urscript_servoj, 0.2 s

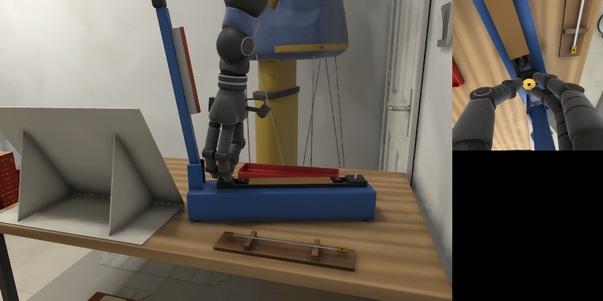R joints 33 103 -79 84 -52 12 158, 255 -1002 110, -12 -3 -99, 15 -99 1, 16, tips 0 -20 177, 15 19 179, -15 18 179. Torso joints 910. Base. Camera 694 -1597 356, -57 78 -27, 81 58 -4
servoj([0.5846, 1.7982, -1.3827, 1.4603, -0.9148, 0.2026, 2.7533])
rq_move(229)
set_thumb([0.000, -0.020, 0.177])
set_index([0.015, 0.019, 0.179])
set_middle([-0.015, 0.018, 0.179])
set_torso([0.910])
set_base([0.000, 0.000, 0.0000])

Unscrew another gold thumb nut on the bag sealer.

servoj([0.5645, 1.8117, -1.3786, 1.4875, -0.8818, 0.1773, 2.5445])
rq_move(255)
set_thumb([0.000, -0.008, 0.172])
set_index([0.015, 0.010, 0.175])
set_middle([-0.015, 0.008, 0.175])
set_torso([0.909])
set_base([0.000, 0.000, 0.0002])
